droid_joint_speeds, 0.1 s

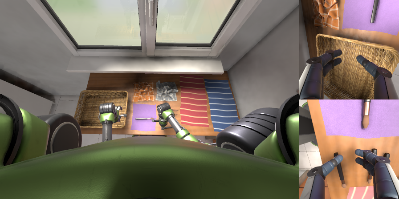R joints -28 -14 87 15 -107 24, 248 -101 53, 5 1 -100, 100 7 5, 29, tips 0 -24 145, 12 23 146, -12 23 146. L joints 8 -29 116 1 -101 -9, 311 236 161, 45 -4 -89, -89 -1 -45, 36, tips 0 27 146, 12 -26 146, -12 -26 146. Torso joints 798. Base. Head 0 69. Camera 87 0 1027, 36 0 -93, 0 -100 0

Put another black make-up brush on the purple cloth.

[0.59, -0.23, 0.11, -0.37, -0.04, -0.67, 0.77, 0.000, 0.000, 0.000, 0.000, 0.000, 0.000, 0.000, 0.000, 0.000, 0.00, 0.00, 0.00, 0.00, 0.00, 0.00, 0.71, 0.000, 0.000, 0.000, 0.000, 0.000, 0.000, 0.000, 0.000, 0.000, 0.000, 0.000, 0.000, 0.00, 0.00, 0.00]
